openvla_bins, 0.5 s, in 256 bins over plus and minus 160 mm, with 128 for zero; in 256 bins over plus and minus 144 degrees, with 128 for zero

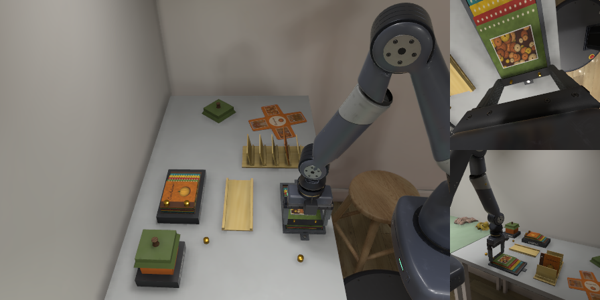R 224 195 1015, 4 75 66, 100 1 -8, 98. Base. Camera 869, -5 -75 -66

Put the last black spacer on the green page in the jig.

128 129 129 128 128 128 255 128 128 128
